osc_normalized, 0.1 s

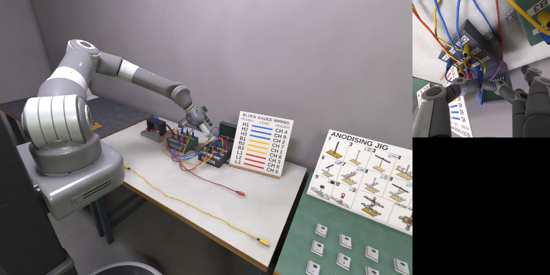R 714 29 131, 44 -36 -82, 64 77 0, 5, tips 0 -17 159, 30 94 176, 0 11 161, -30 94 176. Camera -100 -551 667, 70 52 -49, 61 -79 4

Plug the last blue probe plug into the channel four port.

[0.003, 0.004, -0.060, -0.007, 0.000, -0.001, 1.00, 0.000, 0.000, 0.000, 0.000, 0.000, 0.000, 0.000, 0.000, 0.000, 0.000, 0.000, 0.000]
